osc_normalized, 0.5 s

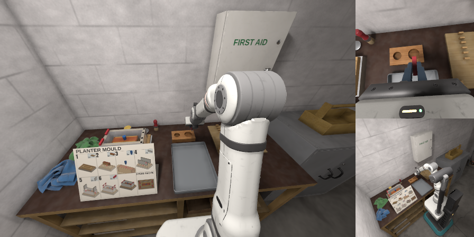R 625 -8 190, 56 -1 -83, -1 -100 0, 12. Base. Head -5 36. Camera 11 142 704, 81 -7 -59, -9 -100 0

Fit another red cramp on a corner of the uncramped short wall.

[0.080, 0.740, -0.003, -0.004, 0.001, 0.007, 0.99, 0.000, 0.000, 0.000, 0.000, 0.000]
